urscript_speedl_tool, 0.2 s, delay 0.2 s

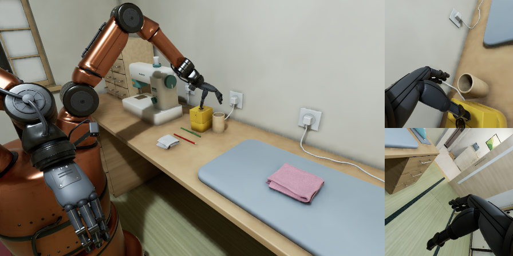R -193 312 278, 0 100 0, 68 0 -74, 81, tips 13 -10 103, 18 89 104, 3 90 105, -11 90 102. L 73 375 1012, 6 99 8, -98 7 -18, 81, tips 13 9 104, 18 -86 105, 4 -88 106, -11 -89 102. Camera 523, -2 44 90, 100 5 0

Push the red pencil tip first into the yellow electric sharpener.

speedl(in_tool([0.000, 0.000, 0.000, 0.00, 0.00, 0.00]), a=5) # right
rq_move(0) # right
set_thumb([0.000, 0.000, 0.000]) # right
set_index([0.000, 0.000, 0.000]) # right
set_middle([0.000, 0.000, 0.000]) # right
set_ring([0.000, 0.000, 0.000]) # right
speedl(in_tool([0.027, -0.042, 0.018, -0.13, 0.07, -0.70]), a=5) # left
rq_move(0) # left
set_thumb([0.000, 0.000, 0.000]) # left
set_index([0.000, 0.000, 0.000]) # left
set_middle([0.000, 0.000, 0.000]) # left
set_ring([0.000, 0.000, 0.000]) # left
